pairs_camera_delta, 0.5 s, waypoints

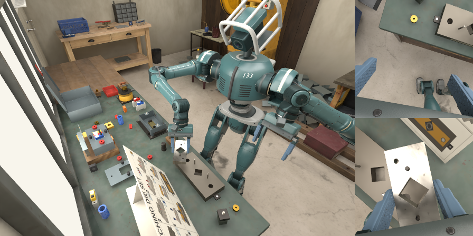R 15 149 896, 0 96 27, -100 -3 9, 58. L 343 110 722, -22 87 44, -61 -47 63, 110. Base. Camera 788, -3 -79 -61

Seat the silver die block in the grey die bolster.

R: position x=+71 y=+23 z=-39 rotation rx=-1.6 ry=-26.4 rz=-20.1 grip=-10 | L: position x=+0 y=-1 z=+0 | base forward=+0 left=+0 turn_left=+0.0
